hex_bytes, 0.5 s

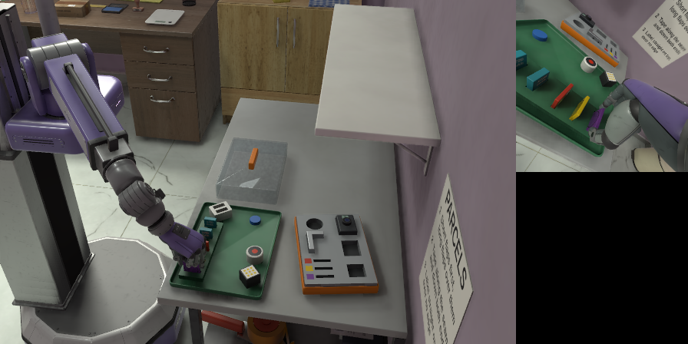R -162 949 903, 0 100 0, 98 0 -20, 18, tips 15 18 122, 15 70 123, 7 32 76, -8 29 69, -17 30 59. Base. Camera 997, 0 59 80, 100 0 0

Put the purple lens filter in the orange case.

8309D56078017FE790F658008008008008008008017FE7E18017FD7E67F680E7E4800800800
